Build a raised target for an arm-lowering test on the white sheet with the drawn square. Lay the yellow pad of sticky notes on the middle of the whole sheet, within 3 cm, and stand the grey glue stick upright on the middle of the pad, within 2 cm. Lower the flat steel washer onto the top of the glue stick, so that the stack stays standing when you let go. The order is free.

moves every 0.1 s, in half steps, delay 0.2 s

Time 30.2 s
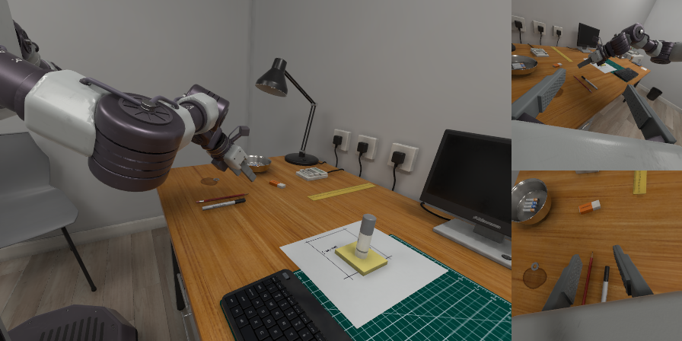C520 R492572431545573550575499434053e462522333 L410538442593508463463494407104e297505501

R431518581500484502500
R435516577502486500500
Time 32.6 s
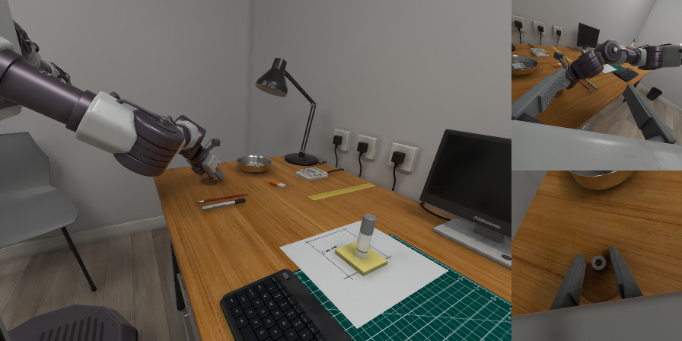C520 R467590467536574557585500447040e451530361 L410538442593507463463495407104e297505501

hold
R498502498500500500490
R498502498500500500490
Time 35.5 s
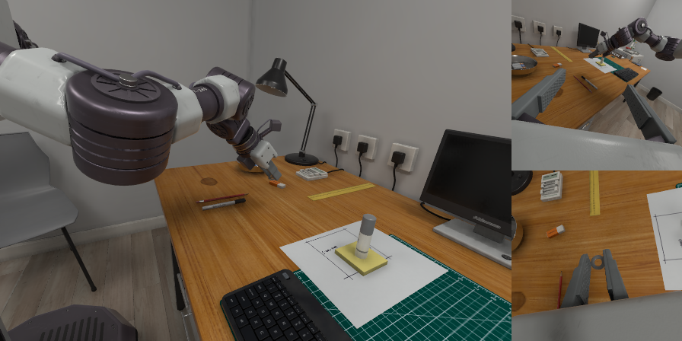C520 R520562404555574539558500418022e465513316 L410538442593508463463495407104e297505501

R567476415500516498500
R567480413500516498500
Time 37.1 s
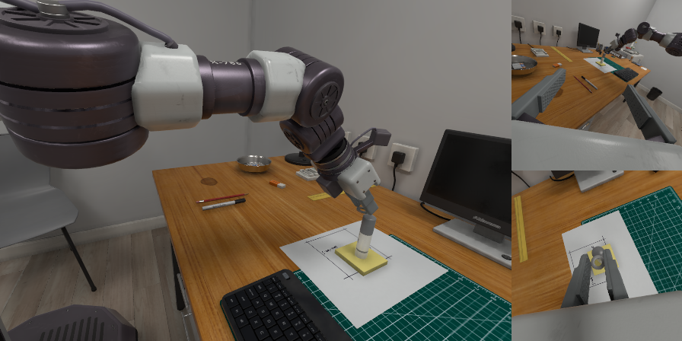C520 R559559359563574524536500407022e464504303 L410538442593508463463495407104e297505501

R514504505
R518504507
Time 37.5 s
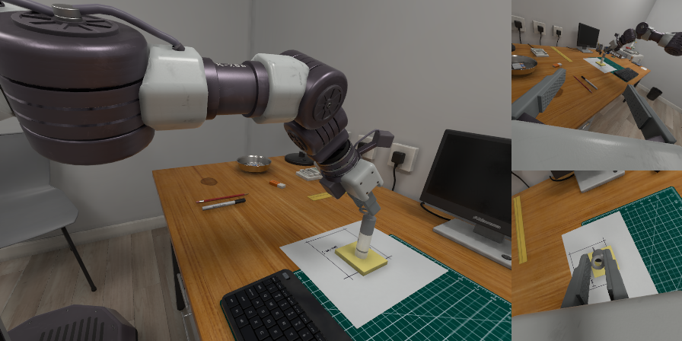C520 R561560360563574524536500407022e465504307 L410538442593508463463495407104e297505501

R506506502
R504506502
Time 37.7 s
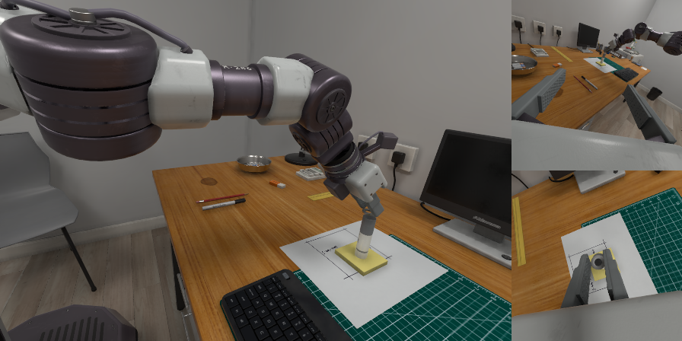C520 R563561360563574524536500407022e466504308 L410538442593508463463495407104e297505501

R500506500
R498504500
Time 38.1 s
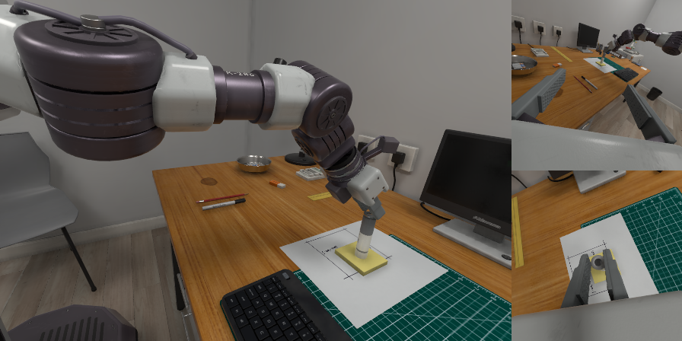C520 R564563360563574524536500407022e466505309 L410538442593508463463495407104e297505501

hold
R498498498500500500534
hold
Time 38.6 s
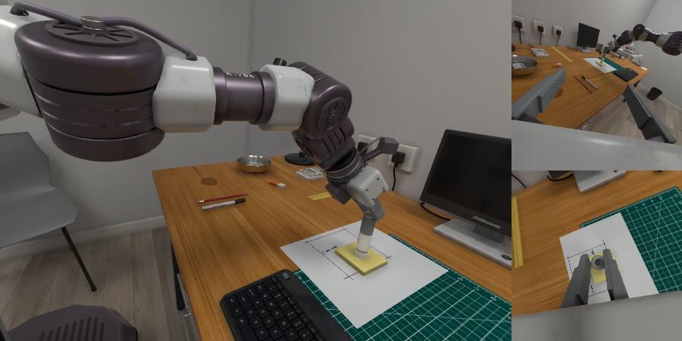C520 R564563360563574524536500407028e466505310 L410538442593508463463495407104e297505501

hold
hold
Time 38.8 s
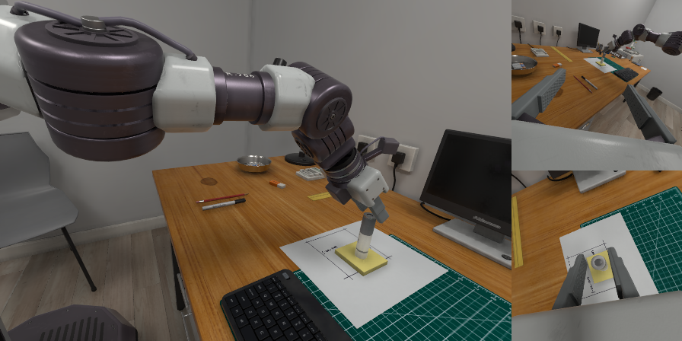C520 R564563360563574524536500407045e466505310 L410538442593508463463495407104e297505501

hold
hold
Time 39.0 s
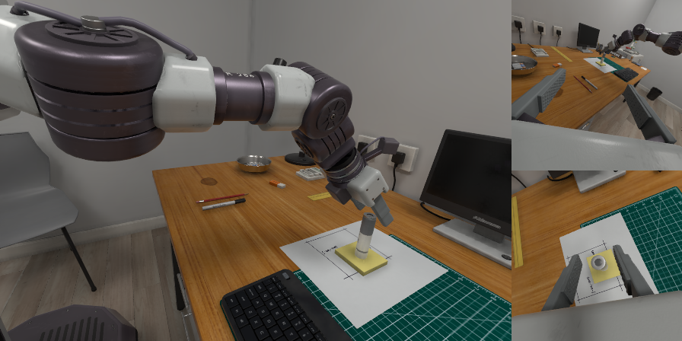C520 R564563360563574524536500407056e466505310 L410538442593508463463495407104e297505501

R496490498
R492478498
R486464495
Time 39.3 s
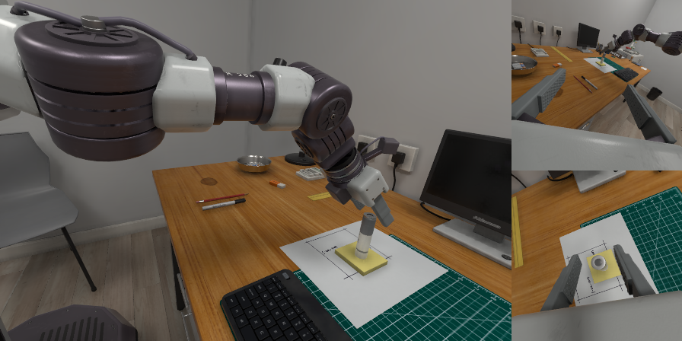C520 R564563360563574524536500407056e466505309 L410538442593508463463495407104e297505501

R478452493
R465444487
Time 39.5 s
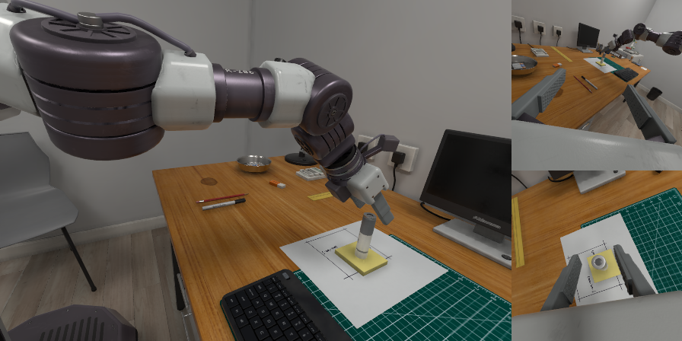C520 R563560360563574524536500407056e466503307 L410538442593508463463495407104e297505501

R451442482
R441444478
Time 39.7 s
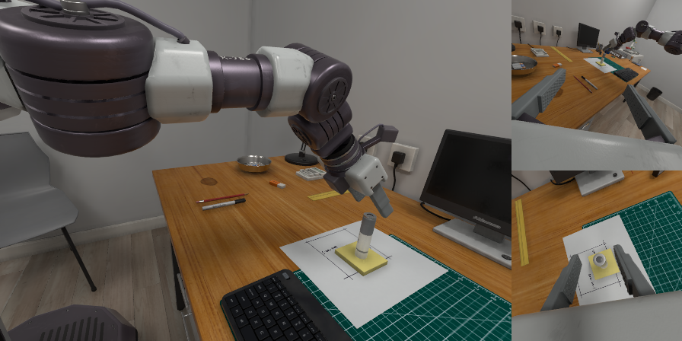C520 R560554359563574524536500407056e465501303 L410538442593508463463495407104e297505501

R437450476
R443460478
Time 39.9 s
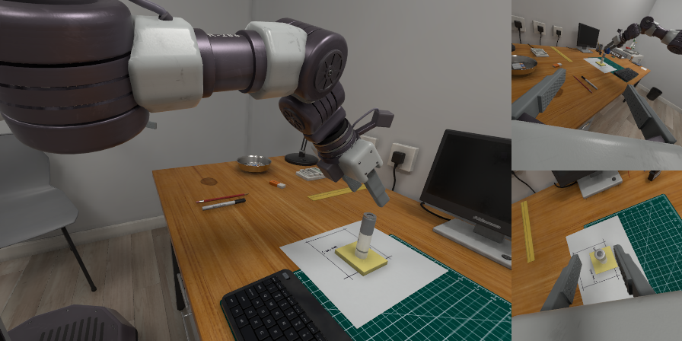C520 R555548357564574524536500407056e463500297 L410538442593508463463495407104e297505501

R453470484
R470482489
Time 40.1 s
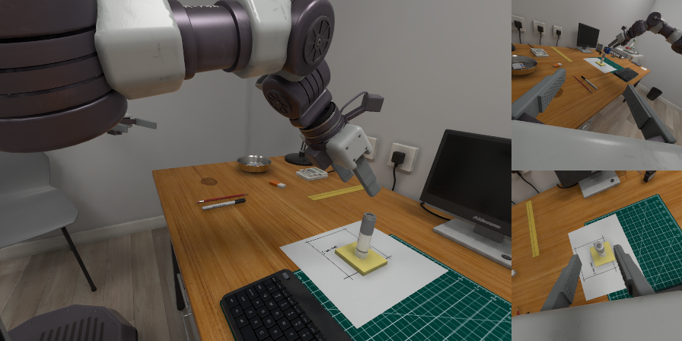C520 R548543354564573524536499407056e461498292 L410538442593508463463495407104e297505501

R486492495
hold
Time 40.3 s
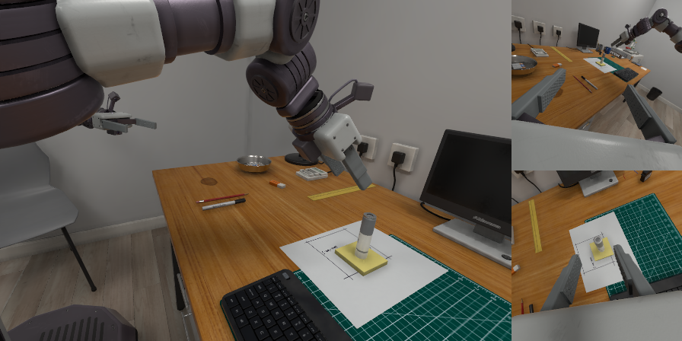C520 R544540353564573524536500407056e460497290 L410538442593508463463495407104e297505501

hold
hold
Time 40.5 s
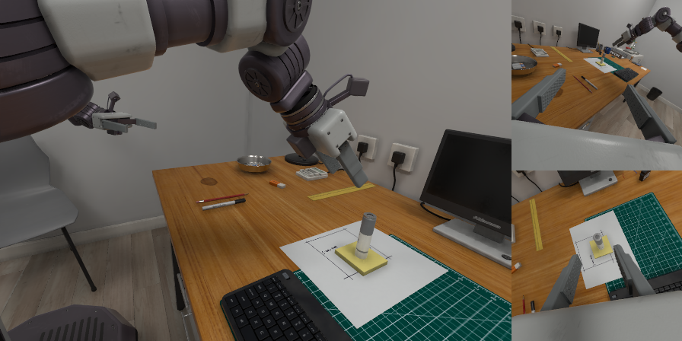C520 R543540352563574524536500407056e460497289 L410538442593508463463495407104e297505501

hold
hold
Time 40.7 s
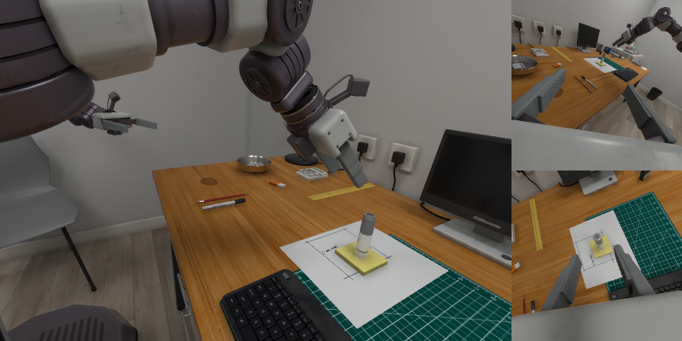C520 R543540353563574524536500407056e460497289 L410538442593508463463495407104e297505501

hold
hold
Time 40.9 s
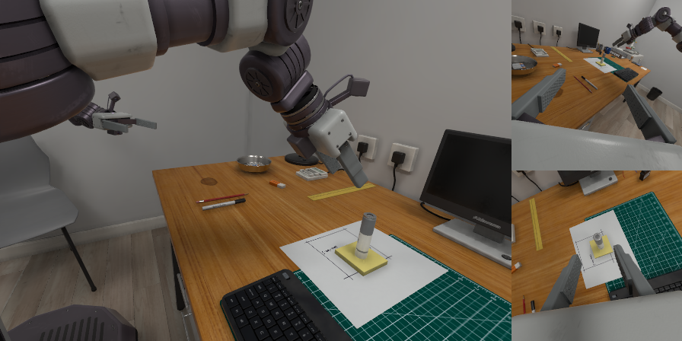C520 R543540353563574524536500407056e460497289 L410538442593508463463495407104e297505501

hold
hold
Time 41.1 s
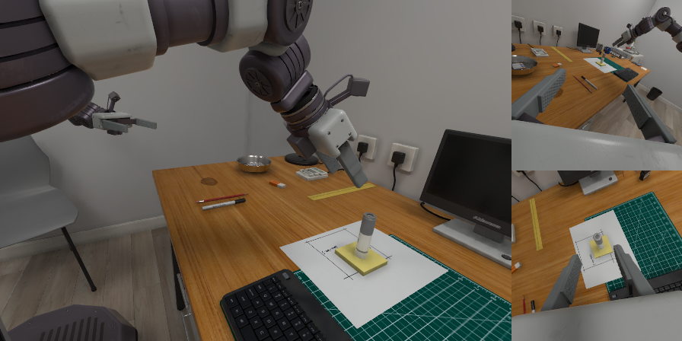C520 R543540352563574524536500407056e460497290 L410538442593508463463495407104e297505501

hold
hold
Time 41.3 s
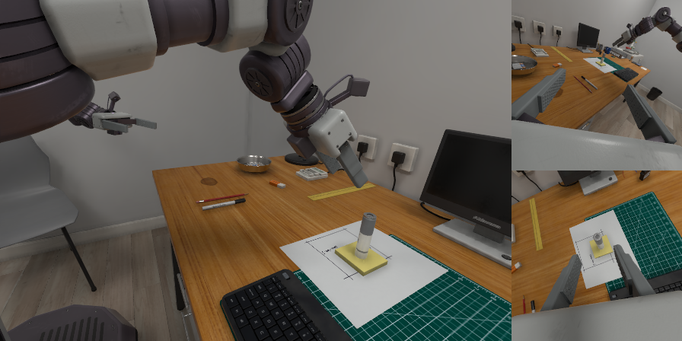C520 R543540353563574524536500407056e460497290 L410538442593508463463495407104e297505501

done
